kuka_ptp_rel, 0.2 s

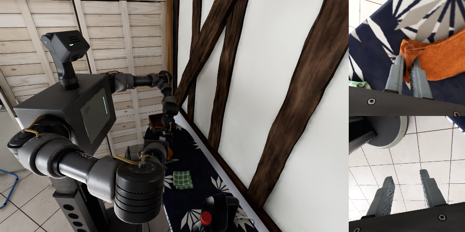R joints 98 26 -117 125 -68 5 115, 362 -197 1061, -21 -4 -98, 93 -33 -19, 40. L joints 83 41 -118 115 -46 -8 135, 402 203 970, -7 -32 -95, 36 88 -32, 12. Torso joints 918. Base. Camera 504 -624 1760, -5 85 -53, 100 6 1

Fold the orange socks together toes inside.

R: PTP_REL {A1 0.00, A2 -0.19, A3 0.04, A4 -0.05, A5 -0.03, A6 0.05, A7 0.16}
L: PTP_REL {A1 -1.08, A2 3.30, A3 0.34, A4 -0.98, A5 2.40, A6 2.32, A7 -3.27}
L: GRIP(46.5)
